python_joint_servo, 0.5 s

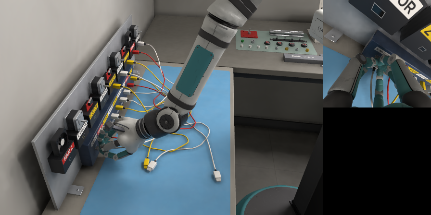R joints -9 76 78 44 -36 88, 811 16 57, 78 -29 -56, -49 -83 -26, 6, tips 0 -8 142, 8 -2 141, 5 8 142, -2 16 144, -10 -11 144. Torso joints 896. Camera 723 708 688, -10 -80 -59, -99 14 -1
arm.servo_j([-0.155, 1.332, 1.367, 0.767, -0.621, 1.529])
arm.gripper.move(0.006)
arm.move_thumb(0.000, -0.008, 0.142)
arm.move_index(0.008, -0.002, 0.141)
arm.move_middle(0.005, 0.008, 0.142)
arm.move_ring(-0.002, 0.016, 0.144)
arm.move_little(-0.010, -0.011, 0.144)
torso.move(0.896)

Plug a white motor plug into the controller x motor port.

arm.servo_j([-0.161, 1.366, 1.358, 0.700, -0.720, 1.603])
arm.gripper.move(0.005)
arm.move_thumb(0.000, 0.006, 0.133)
arm.move_index(-0.012, 0.004, 0.125)
arm.move_middle(-0.008, -0.010, 0.125)
arm.move_ring(0.007, -0.010, 0.125)
arm.move_little(0.012, 0.005, 0.125)
